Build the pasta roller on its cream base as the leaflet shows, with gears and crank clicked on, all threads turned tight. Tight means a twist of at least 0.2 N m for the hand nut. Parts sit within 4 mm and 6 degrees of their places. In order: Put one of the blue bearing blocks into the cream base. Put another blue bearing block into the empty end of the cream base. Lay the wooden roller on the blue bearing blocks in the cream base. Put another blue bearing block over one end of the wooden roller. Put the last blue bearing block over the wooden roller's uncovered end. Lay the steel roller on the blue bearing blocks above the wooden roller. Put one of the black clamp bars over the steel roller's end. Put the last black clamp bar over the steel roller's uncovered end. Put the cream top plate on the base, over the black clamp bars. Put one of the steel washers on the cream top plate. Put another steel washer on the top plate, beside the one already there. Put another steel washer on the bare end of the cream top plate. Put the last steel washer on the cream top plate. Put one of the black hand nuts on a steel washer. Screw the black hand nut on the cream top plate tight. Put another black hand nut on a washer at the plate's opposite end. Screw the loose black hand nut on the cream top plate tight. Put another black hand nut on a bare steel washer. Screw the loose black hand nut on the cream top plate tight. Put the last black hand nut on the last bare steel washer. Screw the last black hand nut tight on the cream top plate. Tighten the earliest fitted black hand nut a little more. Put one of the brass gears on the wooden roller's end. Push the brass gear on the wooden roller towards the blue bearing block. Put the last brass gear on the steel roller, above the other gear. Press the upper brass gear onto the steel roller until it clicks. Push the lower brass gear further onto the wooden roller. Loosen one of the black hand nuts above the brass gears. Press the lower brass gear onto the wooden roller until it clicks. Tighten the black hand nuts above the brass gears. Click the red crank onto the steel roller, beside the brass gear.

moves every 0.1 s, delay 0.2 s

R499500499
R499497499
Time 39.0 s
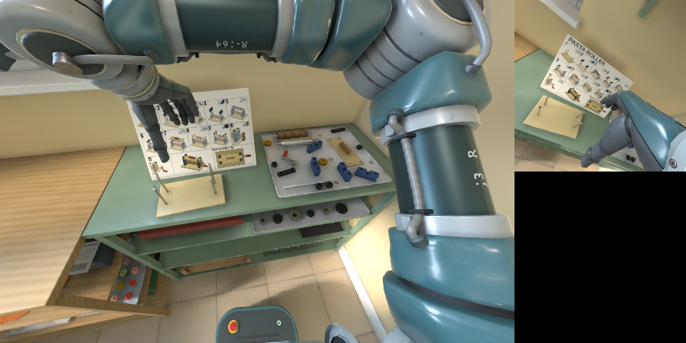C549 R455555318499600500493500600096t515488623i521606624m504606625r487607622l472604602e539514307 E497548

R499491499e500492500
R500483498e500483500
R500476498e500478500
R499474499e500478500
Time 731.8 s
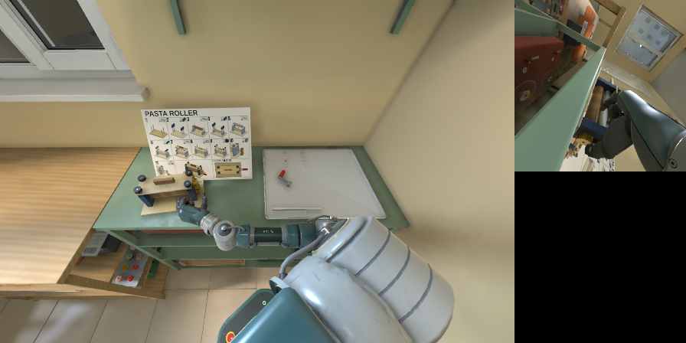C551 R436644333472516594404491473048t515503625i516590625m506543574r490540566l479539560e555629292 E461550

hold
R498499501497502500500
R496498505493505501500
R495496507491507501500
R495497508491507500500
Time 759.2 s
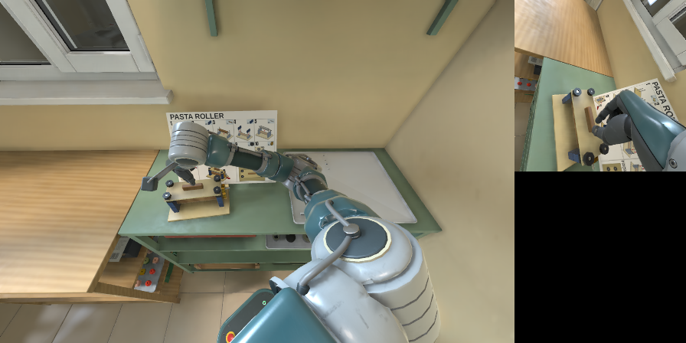C551 R443609328508600505419504558000t515537625i516557626m506543574r490540566l479539559e528602328 E461550

R451508499505513500500
R457526499506517500500
R468541499507519499500
R478550499508520499500e479514481
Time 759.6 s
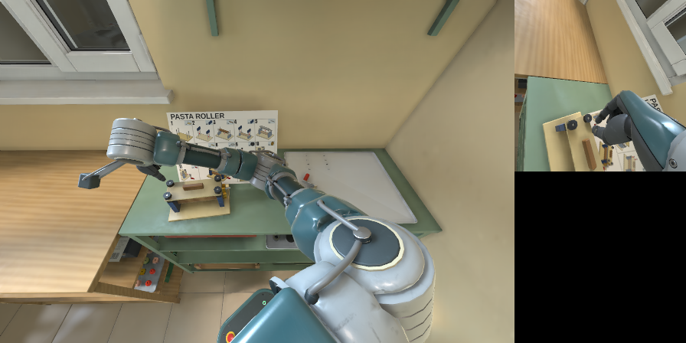C551 R421606328511599508428502569000t515537625i516557626m506543574r490540566l479539559e504598326 E461550

R483554499508520500500e482516479
R484554499507520500500e479515476
R484550499506519499500
R486545499506517499500
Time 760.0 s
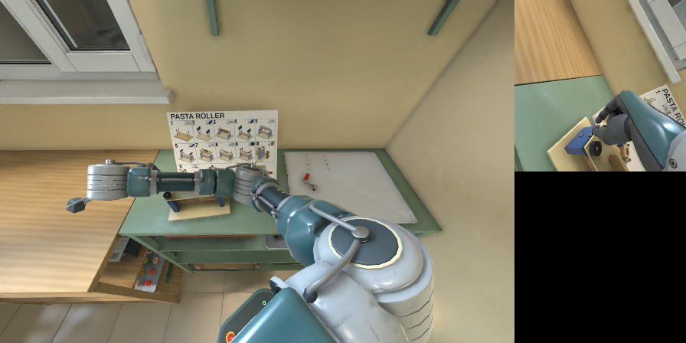C551 R410626328516598514451496587000t515537625i516557626m506543574r490540566l479539559e493603317 E461550

R490534499505513500500
R493524499504508500500
R497512499502504500500
hold
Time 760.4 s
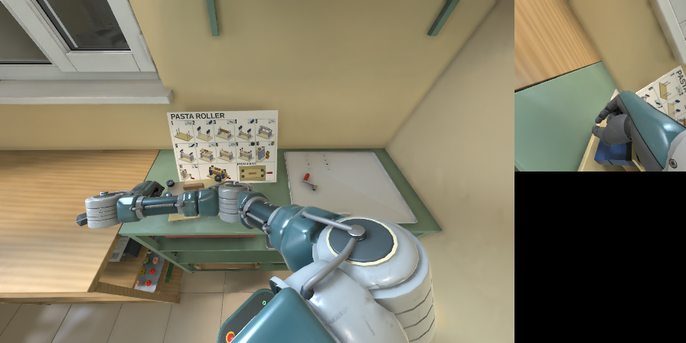C551 R405646328522596517474489596000t515537625i516557626m506543574r490540566l479539559e485607306 E461550

hold
hold
hold
hold
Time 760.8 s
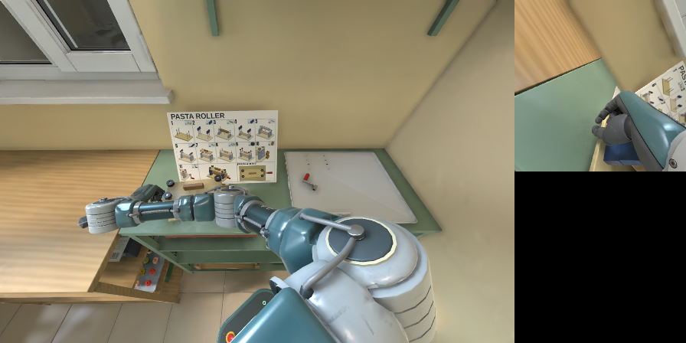C551 R404649328523596517477488597000t515537625i516557626m506543574r490540566l479539559e483608304 E461550

hold
hold
R500499500
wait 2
R500500499
hold
R502500498
R506501496
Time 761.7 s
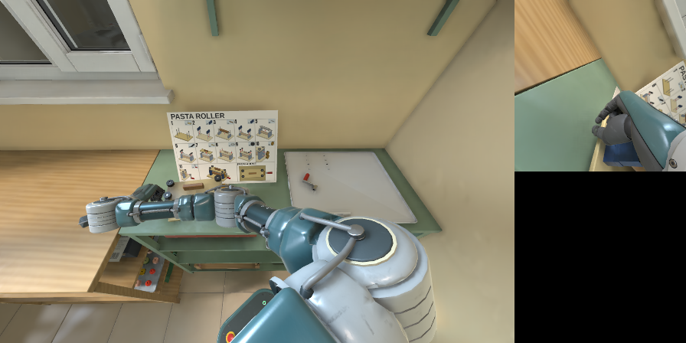C551 R404649329522596517477488597000t515537625i516557626m506543574r490540566l479539559e483608304 E461550

R509502495
R510502495
R510502496
R509501497
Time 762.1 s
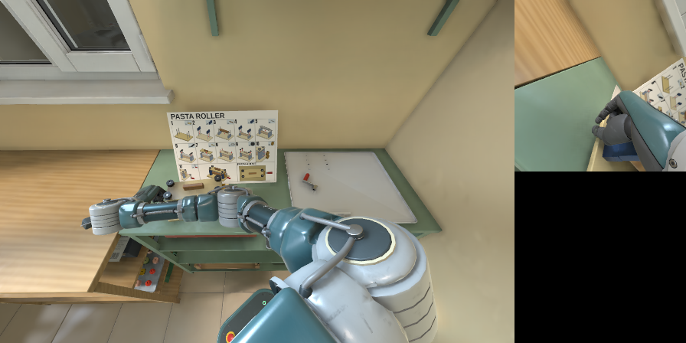C551 R406649328522596518477488597000t515537625i516557626m506543574r490540566l479539559e484609305 E461550

R509500497
R510499497
R513500497l500499501
R516500497
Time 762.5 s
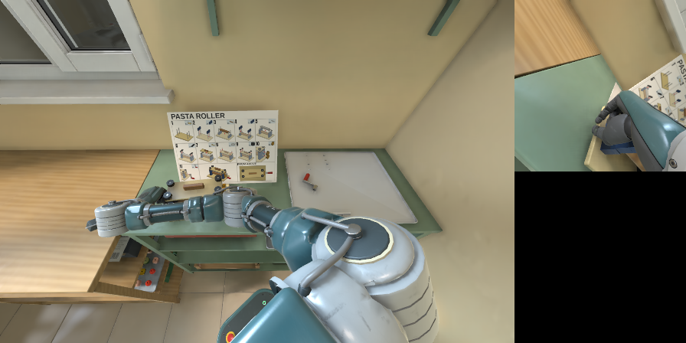C551 R410650327522596518476488596000t515537625i516557626m506543574r490540566l479540559e488611306 E461550

R519500497
R520500498
R519500500
hold
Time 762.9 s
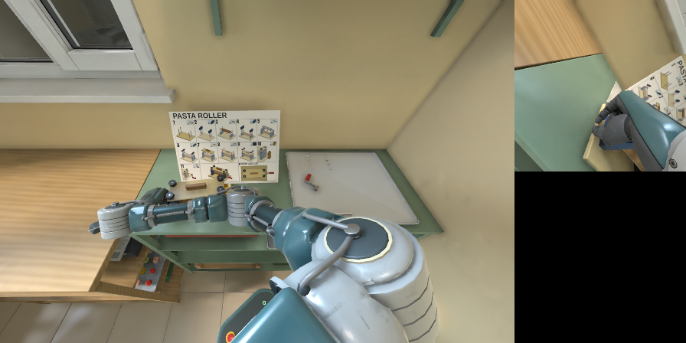C551 R414650325525595518474489596000t515537625i516557626m506543574r490540566l480539560e492612306 E461550

hold
hold
Rl498500500
Rl498501500
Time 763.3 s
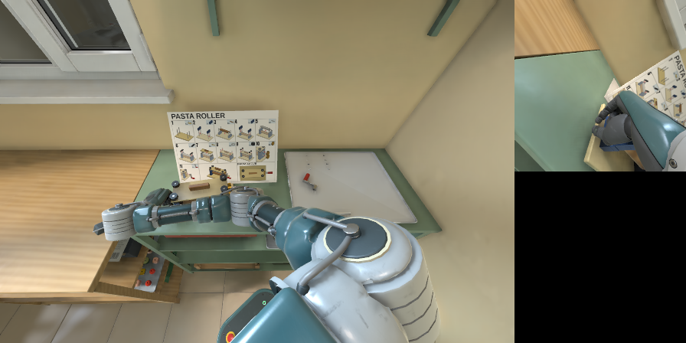C551 R416650325525595518475488596000t515537625i516557626m506543574r490540566l480539560e493613307 E461550

Rl497501500
Rl498500501
R502500503l499500501e501498503
R499500505
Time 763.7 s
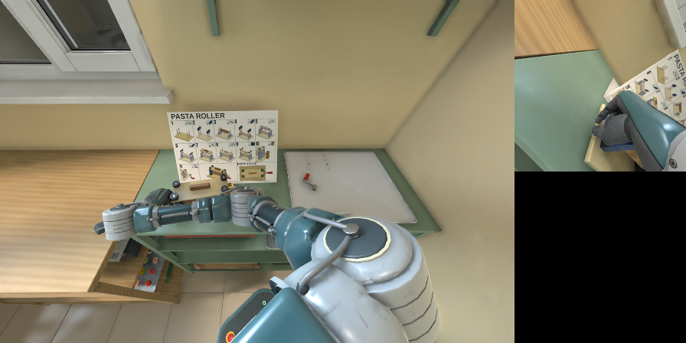C551 R416650325524595518476488596000t515537625i516557626m506543574r490540566l478539559e493613307 E461550

R498501512l499500501
R499502517
R502501513
R505500506
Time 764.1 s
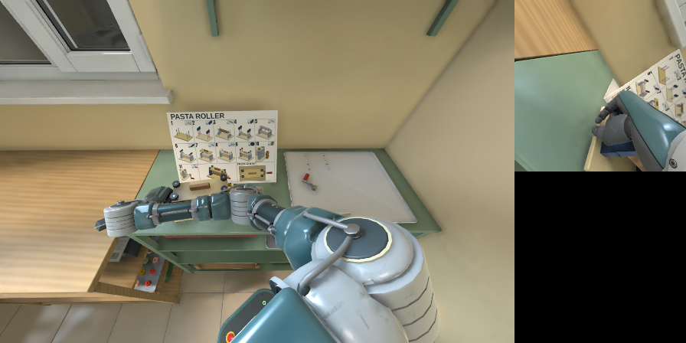C551 R415650329523596518477488596000t515537625i516557626m506543574r490540566l478539560e492612308 E461550

R509500501
R512500500
R515500499l500501500
R517501499l501500500
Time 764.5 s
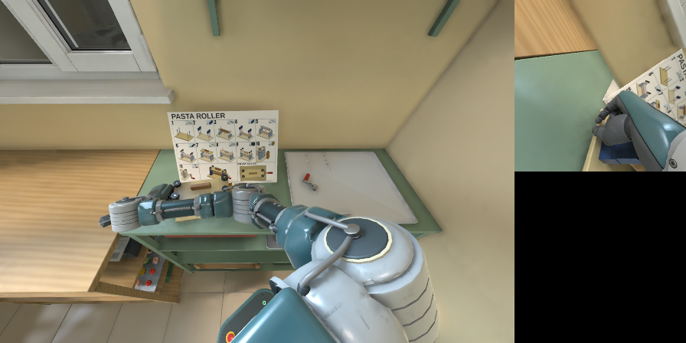C551 R416650330523596518476488596000t515537625i516557626m506543574r490540566l478539560e495612309 E461550

R520501499
R522501498
R522501498
R519501500
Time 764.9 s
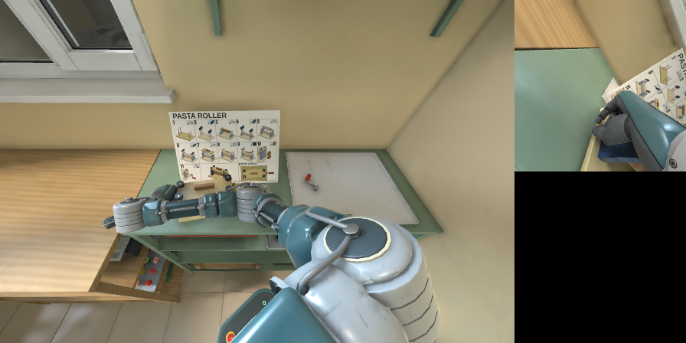C551 R421650329525595518474489596000t515537625i516557626m506543574r490540567l480540560e498613310 E461550

R516501501
R514501501
R512501501
R509501501l498500500
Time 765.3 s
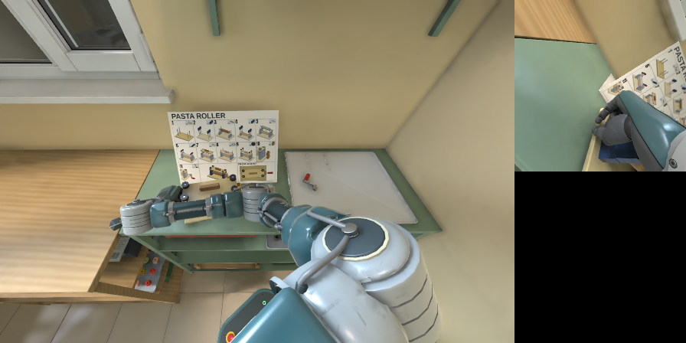C551 R425651329525595518475488596000t515537625i516557626m506543574r490540566l480539560e502614311 E461550

R501501500
R493501500l498499500
R493500500l498499500
hold
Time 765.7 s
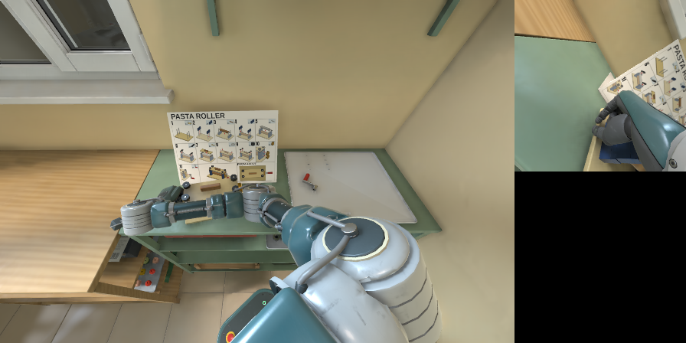C551 R424651329525595518476488596000t515537625i516557626m506543574r490540566l479540560e501615311 E461550

Rl501500500
hold
Rl501500500
hold
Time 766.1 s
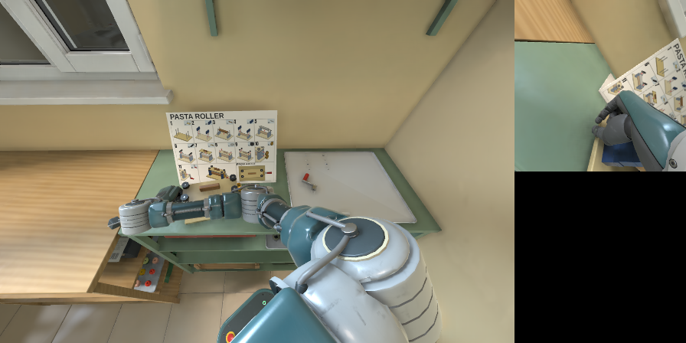C551 R422651329523596518477488597000t515537625i516557626m506543574r490540566l478539560e500615310 E461550

R499500498
hold
hold
hold
R497489498499499501500e498494505
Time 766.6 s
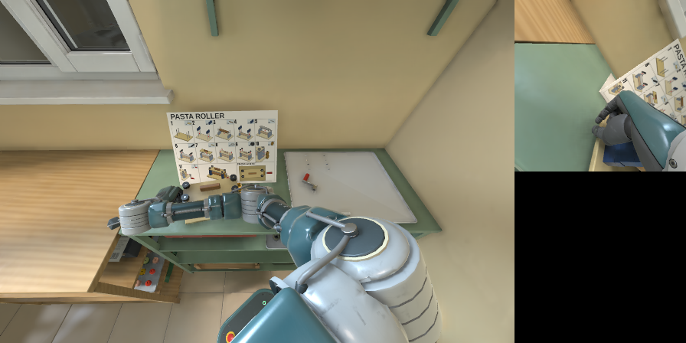C551 R422651329522596518477488597000t515537625i516557626m506543574r490540566l478539560e500615310 E461550

R495477498498497502500
R493465497497495503500
R495458495495492504500t500498500i500502500
R501452493492488506500t500492500i499507500
